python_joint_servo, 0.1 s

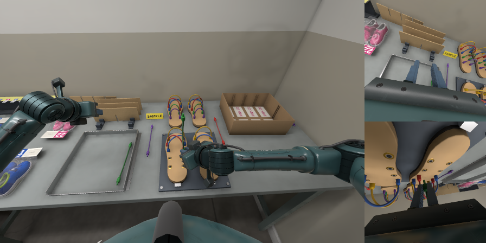R joints 61 41 -92 122 14 -59 68, 455 -41 85, 66 39 -64, -51 86 -1, 11. L joints 36 50 -27 113 37 -74 -140, 569 302 205, 75 -2 -66, 3 -100 7, 31. Torso joints 444. Base. Camera 113 -6 540, 75 -5 -66, -7 -100 0
right.servo_j([1.062, 0.708, -1.605, 2.133, 0.246, -1.022, 1.186])
right.gripper.move(0.011)
left.servo_j([0.627, 0.879, -0.470, 1.965, 0.643, -1.297, -2.451])
left.gripper.move(0.031)
torso.move(0.444)
base.move(0.000, 0.000, 0.000)

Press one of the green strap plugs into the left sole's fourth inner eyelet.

right.servo_j([1.047, 0.687, -1.606, 2.117, 0.227, -1.027, 1.196])
right.gripper.move(0.000)
